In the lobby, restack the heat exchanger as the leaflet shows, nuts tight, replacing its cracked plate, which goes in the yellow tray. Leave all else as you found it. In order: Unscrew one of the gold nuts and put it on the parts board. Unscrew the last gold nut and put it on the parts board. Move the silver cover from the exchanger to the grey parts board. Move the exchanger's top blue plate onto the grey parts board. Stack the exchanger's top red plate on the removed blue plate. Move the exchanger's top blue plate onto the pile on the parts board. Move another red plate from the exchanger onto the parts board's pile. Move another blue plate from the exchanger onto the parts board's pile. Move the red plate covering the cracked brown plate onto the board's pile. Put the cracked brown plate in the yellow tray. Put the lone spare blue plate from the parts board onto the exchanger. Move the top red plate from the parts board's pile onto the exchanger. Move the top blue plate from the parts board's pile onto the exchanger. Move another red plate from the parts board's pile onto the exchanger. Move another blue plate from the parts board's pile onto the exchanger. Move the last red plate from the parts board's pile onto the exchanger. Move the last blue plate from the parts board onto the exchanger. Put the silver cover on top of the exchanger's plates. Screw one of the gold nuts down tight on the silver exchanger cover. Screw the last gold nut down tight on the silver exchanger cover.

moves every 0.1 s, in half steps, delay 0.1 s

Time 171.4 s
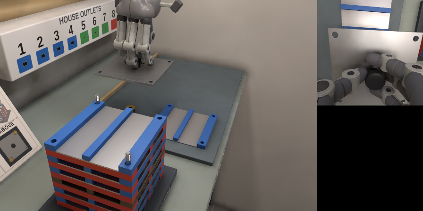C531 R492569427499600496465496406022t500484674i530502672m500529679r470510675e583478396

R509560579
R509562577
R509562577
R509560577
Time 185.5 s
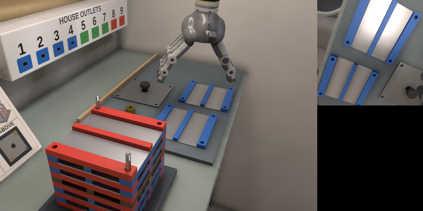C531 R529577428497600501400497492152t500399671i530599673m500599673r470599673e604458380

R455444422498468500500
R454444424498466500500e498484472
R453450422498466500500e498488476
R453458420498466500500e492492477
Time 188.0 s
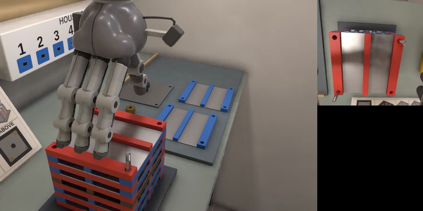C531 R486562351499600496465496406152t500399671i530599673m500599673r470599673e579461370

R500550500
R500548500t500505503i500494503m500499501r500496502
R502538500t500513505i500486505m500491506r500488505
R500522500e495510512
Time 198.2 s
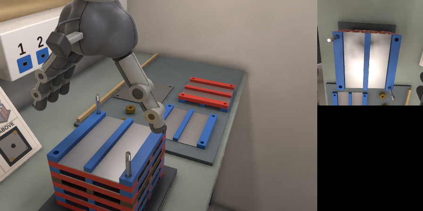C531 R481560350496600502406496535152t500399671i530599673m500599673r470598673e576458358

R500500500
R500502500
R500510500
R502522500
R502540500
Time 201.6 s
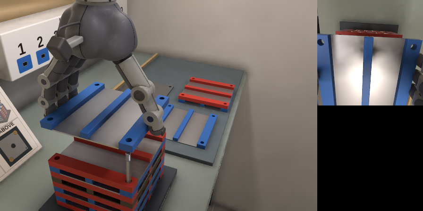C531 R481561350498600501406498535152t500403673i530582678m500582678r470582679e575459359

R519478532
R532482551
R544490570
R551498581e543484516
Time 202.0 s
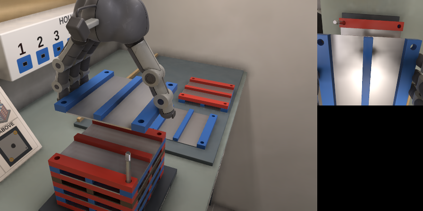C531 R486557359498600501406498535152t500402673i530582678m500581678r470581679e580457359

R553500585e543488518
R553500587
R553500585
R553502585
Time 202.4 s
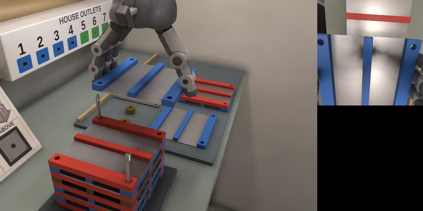C531 R497557378498600501406497534152t500402673i530582678m500581678r470581679e589454362

R555502587
R555502587
R553508587
R551516585t500539511i500476504r500479503
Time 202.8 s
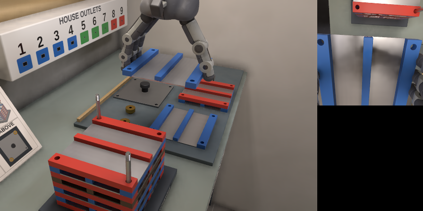C531 R509558397498600501406498534152t500402673i530582678m500581678r470581679e596452364

R549526583
R549536581
R548546576502500500500e513514539
R546550574
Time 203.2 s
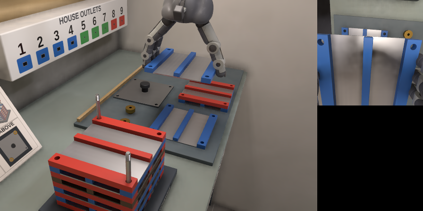C531 R521566418498600501406498534152t500402673i530582678m500581678r470581678e600455372

R546552572
R546552572
R544552572
R546552572t500538511r500479504
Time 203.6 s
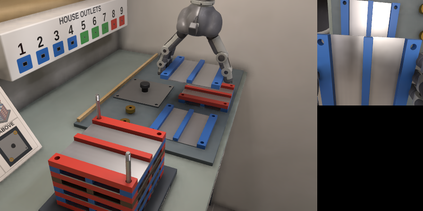C531 R530577432498600501406498534152t500402673i530582678m500581678r470581678e601458380

R544552572
R544552572
R542554568
R539556562e514536545
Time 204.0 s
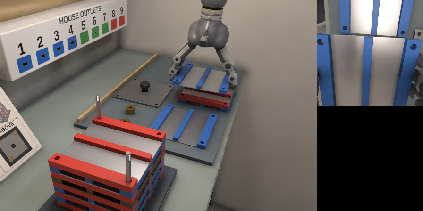C531 R541590450498600501406498534152t500402673i530582678m500581678r470581678e603467393

R528552543504500500500
R516548525
R505534508t500537511i500475504
R502522502t500527509i500482503m500482503r500484503
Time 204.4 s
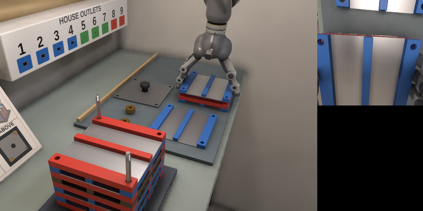C531 R545601457498600502406497534152t500402673i530581678m500581678r470581678e603473400

R500510500t500509504i500494501m500494501r500495501
R500500500500500500500t500499500i500501500m500501500r500501500
Rt500499499i500503500m500503500r500503500
Rt500498499i500504500m500504500r500504500
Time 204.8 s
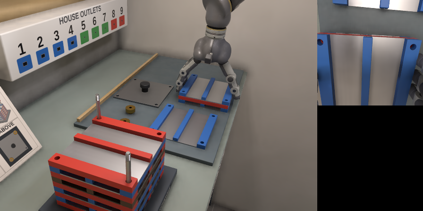C531 R545602457498600502406497534152t500399672i530584678m500584678r470584678e603474400

Rt500497498i500504500m500504500r500504500
Rt500492494i500514495m500514495r500514495
Rt500496496r500513495
Rt500501500i500510496m500510496
hold
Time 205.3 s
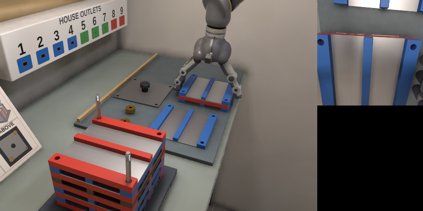C531 R545602457498600502406497534152t500395668i530597674m500596674r470596674e603474400

Rt500503503
Rt500502502
hold
hold
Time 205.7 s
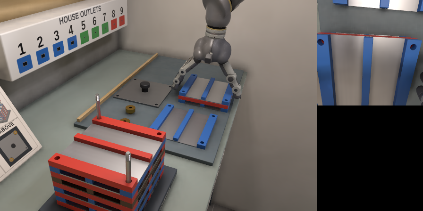C531 R545602457498600502406497534152t500398671i530599673m500599673r470598673e603474400

hold
R500488498
R498474496
R493454489500496500500
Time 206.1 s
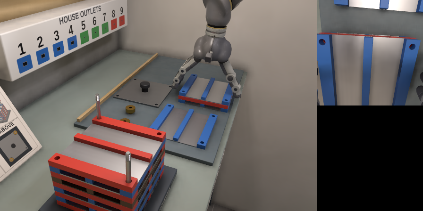C531 R545599457498600502406497534152t500398671i530599673m500599673r470598673e604472399

R486442477500490500500
R476438456500482500500
R466440435498474500500
R458444426498468500500
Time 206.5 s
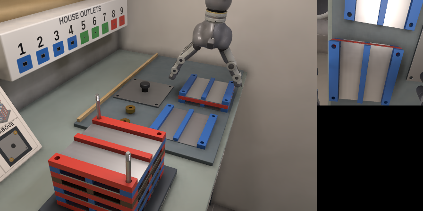C531 R541588449497600502403497524152t500398671i530599673m500599673r470598673e605467393

R457450422498466500500
R455452422500466500500e501474464
R455450420498466500500
R457450420498466500500
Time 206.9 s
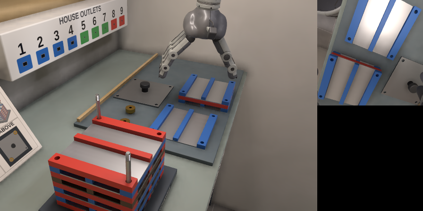C531 R530575430496600501400497495152t500398671i530599673m500599673r470598673e605458381

R455452420498468500500
R455452422498468500500
R455452422498466500500
R455458418498464500500
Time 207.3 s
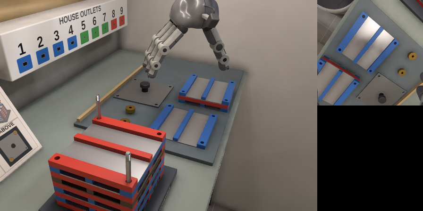C531 R522565414496600500404497473152t500398671i530599673m500599673r470598673e604455374

R453466416498464500500
R451478413498464500500
R449486413498464500500e482502496
R449494411498462500500e478508504
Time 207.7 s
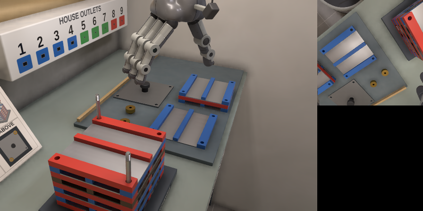C531 R511559395497600499415496447152t500398671i530599673m500599673r470598673e602453369

R449500411498462500500e472510504
R448504409500462500500e465512505
R450504409500462502500
R449504411498462502500
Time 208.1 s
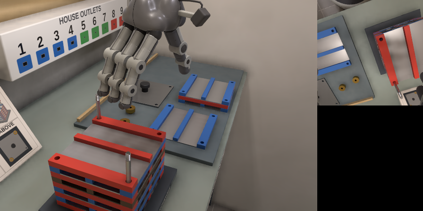C531 R500559375498600498435497424152t500398671i530599673m500599673r470598673e595455369

R451504413498464500500
R455504422498468500500
R464504435500472502500
R476502454500480502500
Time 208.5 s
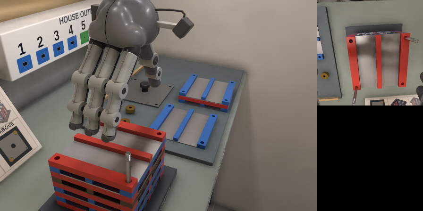C531 R490560356499600496457496410152t500398671i530599673m500599673r470598673e585459370

R484500471498488500500
R491500487498494500500
hold
R502500500500500502500
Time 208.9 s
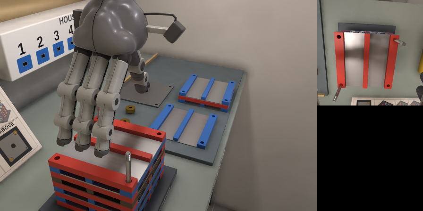C531 R487560351499600496465496406152t500398671i530599673m500599673r470598673e580461369

hold
hold
R500510502
R498526502
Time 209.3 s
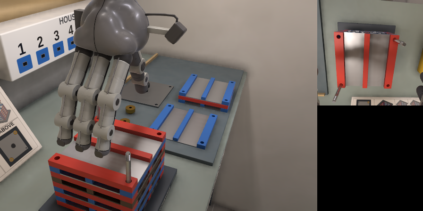C531 R487560351498600496465495406152t500398671i530599673m500599673r470598673e581460369

R498548502
R496564500
R498570500
R500568500t500507504i500497502m500497502r500498502
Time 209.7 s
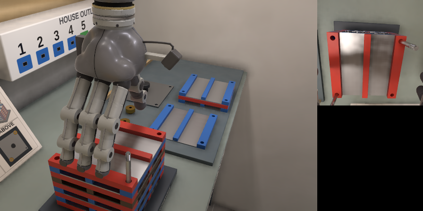C531 R486574351499600496465496406152t500398671i530599673m500599673r470598673e576465372

R500550500t500514505i500489505m500489505r500490505e483520517
R500532500t500514505i500489505m500489505r500489505
R502516500t500504501i500490503m500490503r500488503
Rt500491496i500490501m500489501r500490501
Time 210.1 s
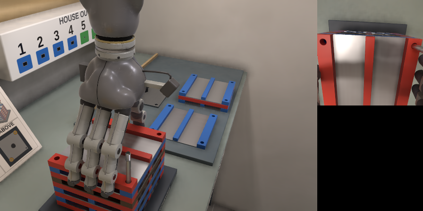C531 R487582352499600496465496406152t500406674i530588678m500588678r470588678e573468375

Rt500490495i500487500m500487500r500491500
Rt500507503i500496502m500497502r500497502
Rt500526510i500495504m500496504r500490505
R500498502t500539512i500489505m500489505r500484505
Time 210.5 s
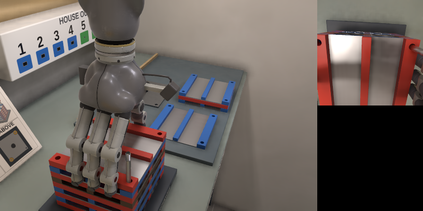C531 R486582351498600496465496406152t500402672i530584679m500584679r470583679e573468375

R500498500500500500500t500535511r500481505
R498490496502500498500t500541511i500477502m500477502r500473502
R499476494504500498500t500541511
R498452496t500541511i500479502m500479502
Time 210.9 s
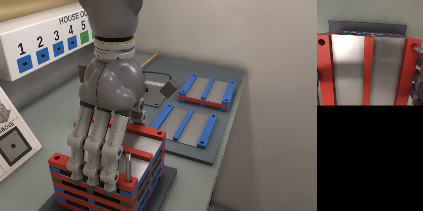C531 R486580351499600498465498406152t500403673i530582678m500582678r470582678e573467373

R500436498i500481503m500481503r500476503
R500430498
R500432498
R500446498
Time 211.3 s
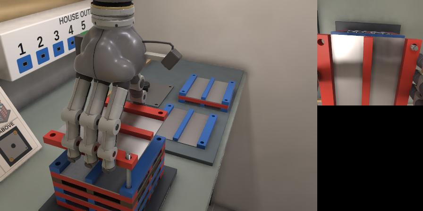C531 R486566351499600498465498406152t500403673i530582678m500582678r470582678e578462370

R500464498
R498482500
R500492502
hold
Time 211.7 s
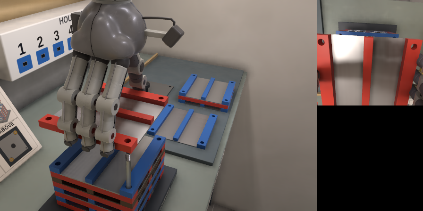C531 R486561350499600498465498406152t500404673i530582678m500582678r470582678e579461368

hold
R507500511
R514498523
R526496542
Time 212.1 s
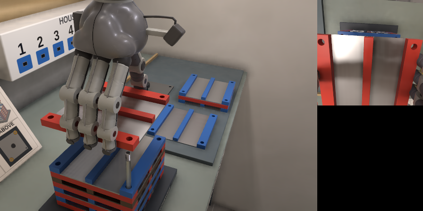C531 R488561353499600498465498406152t500404673i530582678m500582678r470582678e581460369

R537494559e539488515
R548494576
R555494587
R557494589
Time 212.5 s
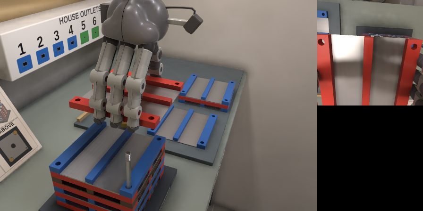C531 R498560369499600498465498406152t500404673i530582678m500582678r470582678e591457371

R555494589
R555494589
R556494591
R556498591
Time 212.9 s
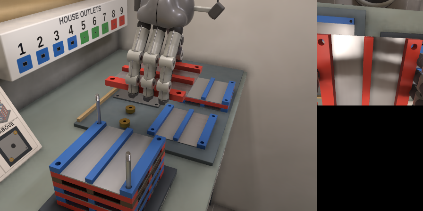C531 R510558389499600498465498406152t500404673i530582678m500582678r470582678e601454372

R556506591e532504521
R555518589
R553528587
R551536583
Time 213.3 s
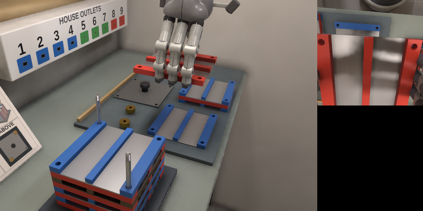C531 R522562409499600498465498406152t500404673i530582678m500582678r470582678e608456378

R549544579
R549548581
R549548579
R549548579
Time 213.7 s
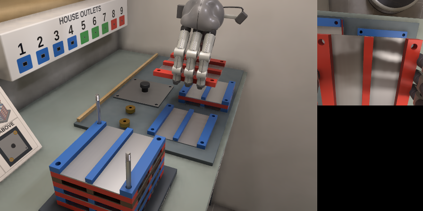C531 R531571425499600498465498406152t500404673i530582678m500582678r470582678e610459384

R549550579e520534548
R547550578
R549550581
R546550574
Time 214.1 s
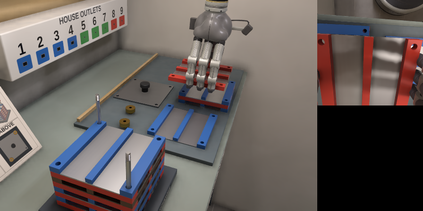C531 R543584445499600497465497406152t500404673i530582678m500582678r470582678e615469397

R544552570
R532552553
R519550532
R507538513
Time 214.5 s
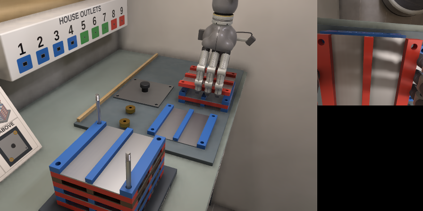C531 R551596457499600497465497406152t500404673i530582678m500582678r470582678e617477405

R502524502t500531510i500485503m500486503r500481504
R500510498t500510504i500495501m500495501r500494501
R500502498500500500500t500499500i500501500m500501500r500501500
Rt500498499i500502500m500502500r500502500
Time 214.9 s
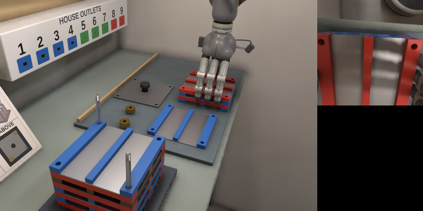C531 R551599458499600498465498406152t500402673i530584677m500584677r470583677e616478406

Rt500497499i500503501m500503501r500503501
Rt500497498i500504500m500504500r500503500
Rt500491494i500514496m500514496r500514496
Rt500494496
Rt500499499m500509496
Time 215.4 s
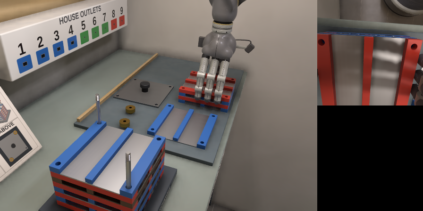C531 R551599458499600498465498406152t500396669i530593676m500593676r470593676e616478406

Rt500503502
Ri500501499
hold
Rt500502501
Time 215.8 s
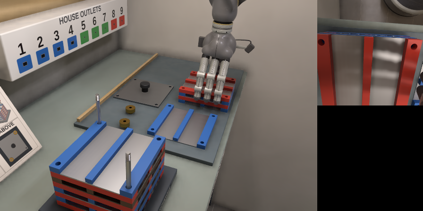C531 R551599458499600498465498406152t500397670i530599673m500599673r470599674e616478406

hold
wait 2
R500486500
R498472498
R491452487500506500500
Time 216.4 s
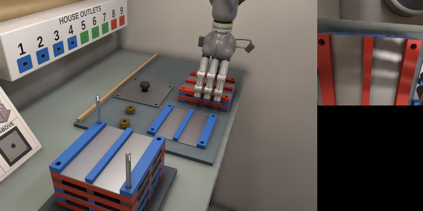C531 R551597458499600498465498406152t500399671i530599673m500599673r470599674e617477405

R482438472500512500500
R468436451500520500500
R456444432498528500500e484462458
R448450423498532498500e480464456
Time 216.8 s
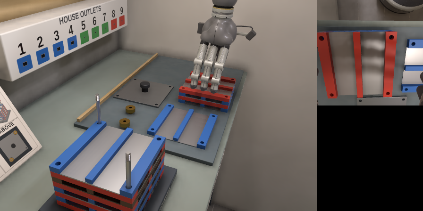C531 R545585449499600498454498411152t500399671i530599673m500599673r470599674e615468396

R445454421500532500500e476464454
R445454419500532500500e476466452
R447454419498534500500
R447454419498534502500
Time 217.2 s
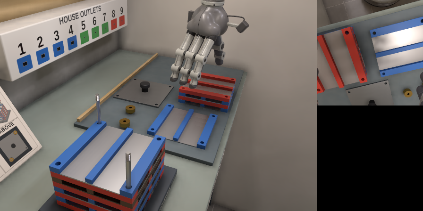C531 R534574431499600499433498426152t500399671i530599673m500599673r470599673e609460385

R447454419498534502500
R447454419498534500500
R445458419498532500500
R445464417498534500500
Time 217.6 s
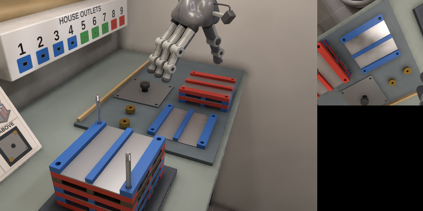C531 R523565415498600499417497444152t500399671i530599673m500599673r470599673e606456376

R443470415500536500500
R441480413500536502500
R441490413500536502500
R441498413498536502500e469504489
